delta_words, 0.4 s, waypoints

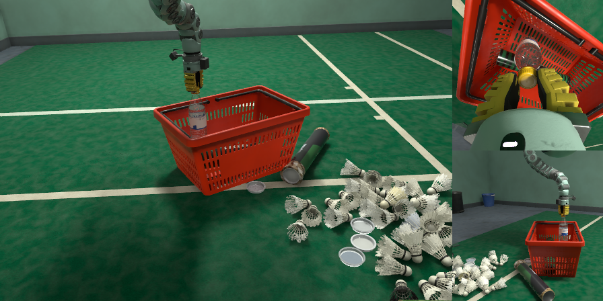R -127 438 1348, 1 100 1, 39 -1 92, 24. Camera 783, -1 46 89, 100 3 0

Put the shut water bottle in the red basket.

R right 1 down 62 away 1 tipaway 0 close 17
